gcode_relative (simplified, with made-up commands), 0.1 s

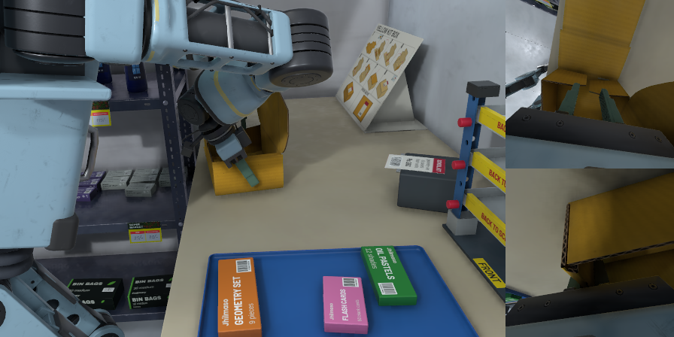R 431 -36 32, 44 -19 -88, 41 91 1, 14. L 519 171 86, 1 0 -100, 91 -42 1, 38. Base. Camera -72 -806 454, 50 77 -40, 82 -56 -5

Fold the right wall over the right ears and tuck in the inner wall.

T1 G91 G1 X0.2 Y0.1 Z-0.8 A0.0 B0.0 C0.0 S23.9
T2 G91 G1 X0.0 Y0.0 Z0.0 A0.0 B0.0 C0.0 S38.2
